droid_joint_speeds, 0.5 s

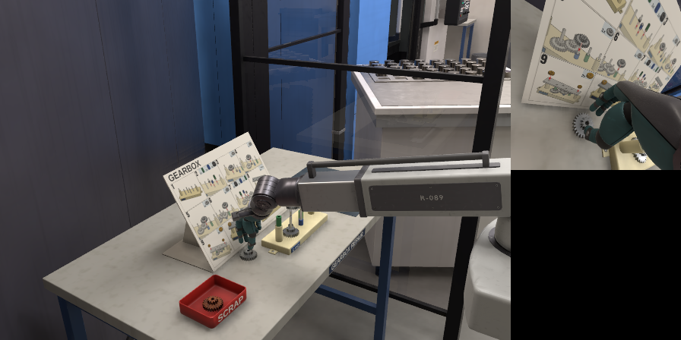R joints -9 78 123 -28 -52 51, 736 54 50, 0 0 -100, 87 -49 0, 28, tips 15 26 122, 24 69 123, 7 69 123, -9 31 78, -19 32 70. Torso joints 711. Base. Camera 22 999 778, 53 -75 -39, -82 -57 -3

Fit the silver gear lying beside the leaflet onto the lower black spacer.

[-0.06, -0.07, 0.036, -0.22, -0.19, 0.56, 0.70, 0.000, 0.000, 0.000, 0.000, 0.000, 0.000, 0.000, 0.000, 0.000, 0.000, 0.000, 0.000, 0.000, 0.000, 0.000, 0.000, 0.000, 0.000, 0.000]
